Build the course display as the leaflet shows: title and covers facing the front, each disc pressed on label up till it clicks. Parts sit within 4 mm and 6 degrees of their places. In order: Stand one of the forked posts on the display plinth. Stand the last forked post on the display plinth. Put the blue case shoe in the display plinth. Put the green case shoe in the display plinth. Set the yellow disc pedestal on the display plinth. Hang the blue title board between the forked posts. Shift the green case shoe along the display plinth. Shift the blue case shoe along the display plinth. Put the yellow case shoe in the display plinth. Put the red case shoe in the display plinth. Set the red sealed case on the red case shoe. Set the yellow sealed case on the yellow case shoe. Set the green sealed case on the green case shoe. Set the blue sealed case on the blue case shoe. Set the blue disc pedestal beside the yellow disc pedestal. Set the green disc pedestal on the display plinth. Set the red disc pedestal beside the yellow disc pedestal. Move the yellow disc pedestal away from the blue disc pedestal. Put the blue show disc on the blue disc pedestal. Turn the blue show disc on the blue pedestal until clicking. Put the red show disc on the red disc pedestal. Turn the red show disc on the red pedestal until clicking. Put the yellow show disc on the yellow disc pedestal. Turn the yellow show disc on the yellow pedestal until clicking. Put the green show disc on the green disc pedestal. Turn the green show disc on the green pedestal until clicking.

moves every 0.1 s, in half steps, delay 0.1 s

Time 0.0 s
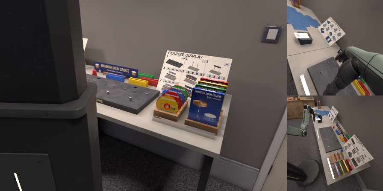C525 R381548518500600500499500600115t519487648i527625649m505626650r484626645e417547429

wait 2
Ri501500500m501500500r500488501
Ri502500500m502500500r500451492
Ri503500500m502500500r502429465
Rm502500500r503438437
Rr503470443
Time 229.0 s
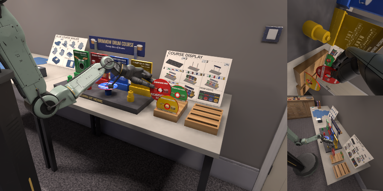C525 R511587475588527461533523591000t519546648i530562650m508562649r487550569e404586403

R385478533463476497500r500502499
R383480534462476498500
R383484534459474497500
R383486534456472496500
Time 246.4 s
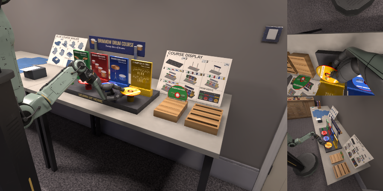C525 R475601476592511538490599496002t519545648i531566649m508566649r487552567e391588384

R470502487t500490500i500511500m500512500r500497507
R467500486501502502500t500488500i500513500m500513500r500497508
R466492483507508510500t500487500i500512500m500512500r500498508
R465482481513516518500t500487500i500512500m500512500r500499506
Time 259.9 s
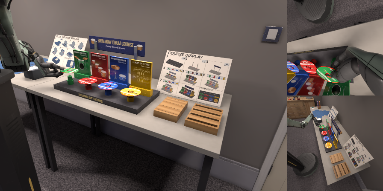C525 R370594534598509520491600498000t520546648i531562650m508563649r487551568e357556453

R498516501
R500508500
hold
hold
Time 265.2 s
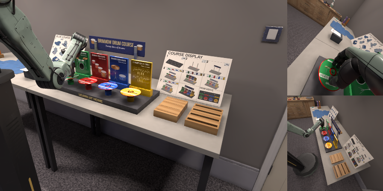C525 R383598537499600499435500576039t520529647i530587649m508587649r487549575e397575437

R499506498501578497500t500496501r500501498
R500506500499576498500i500502501r500501500
R500506500499576498500t500495501i500502501m500502501r500500502
R499506498501576497500r500500503
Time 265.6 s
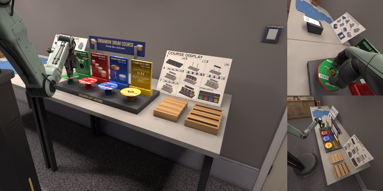C525 R382598537499600499488500599041t519527648i530587650m508588649r487549573e391578430

R499506498501576497500i500502500r500500503
R500506500499576498500
R498508501499576498500r500500502
R498506501499568498500
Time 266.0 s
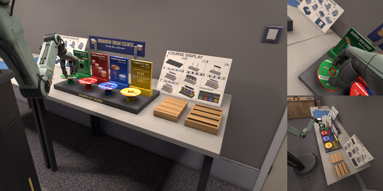C525 R382597537499600500543500590045t519524649i530588650m508589650r487549576e385577432

R500506500499552498500
R500498500499532498500
R499486498499514498500r500499501
R500480500
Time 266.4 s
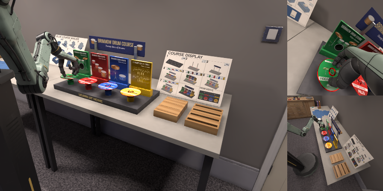C525 R382597537500600500570500571046t519524649i530589650m508589650r487549577e381575436

Rt500499500i500501500r500499502
hold
Rr500500501
hold
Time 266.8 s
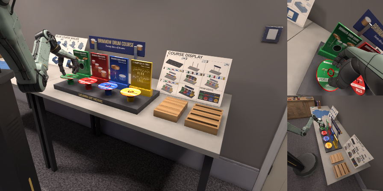C525 R382595537500600500571500571047t519523649i530589650m508589650r487548579e381575436

R500504500500498500500
R501510502500494500500
R501514502500494500500
R500518500
R500514500500506500500
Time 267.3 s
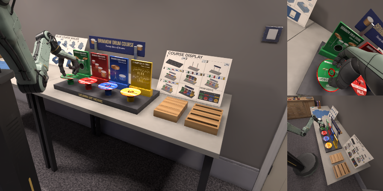C525 R382597537500600500568500573047t519523649i530589650m508589650r487548580e382575435

R499508498500516500500
R500508500500520500500t501500500
R500508500500522500500
R499500498500516500500m501501500
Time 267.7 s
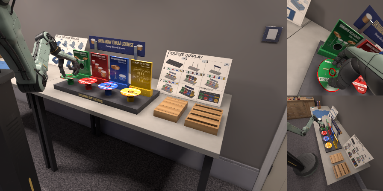C525 R382597537500600500576500565048t518522649i530589650m508589650r487548580e380574437

R499486498
R500482500499502498500
R500488500
Rm499500500
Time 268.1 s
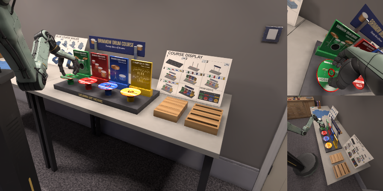C525 R382595537500600500579500561048t520523649i530589650m509590650r487548580e380573439

hold
Rt500499500
R497490499i500501500m500501500
R493474494503500501500
R484456485507500501500
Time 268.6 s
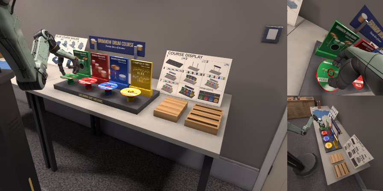C525 R382593537500600500579500561049t519522649i530590650m508590650r487548580e379573439

R472444473513500500500
R458434462518500501500
R449426455523500503500
R451430456521500503500
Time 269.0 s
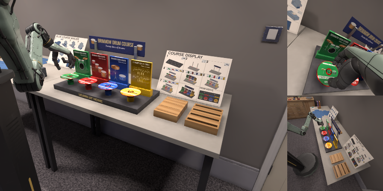C525 R374580531500599512579493560050t519522649i530590650m508591650r487548580e376575434

R458444462516500501500
R470460472512500501500
R479474483
R488486492502500499500
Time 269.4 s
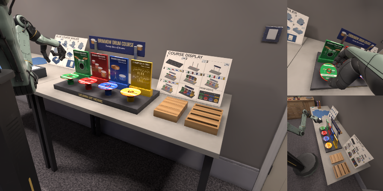C525 R366569524498597525580486559050t519522649i530590650m508591650r487548580e372576431

R495494498
hold
R500500500
hold
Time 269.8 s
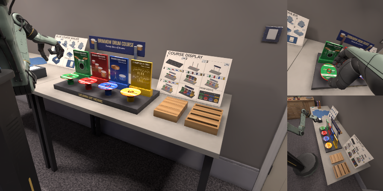C525 R365568523499597525580486559050t519522649i530590650m508591650r487548580e372576431

hold
hold
hold
hold
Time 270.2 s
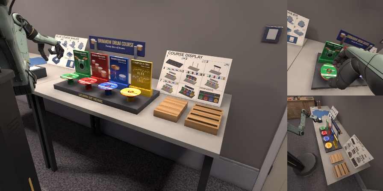C525 R365568523499597525580486559050t519522649i530590650m508591650r487548580e372576431

hold
hold
hold
hold
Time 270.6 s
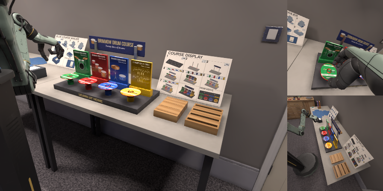C525 R365568523499597525580486559050t519522649i530590650m508591650r487548580e372576431

done
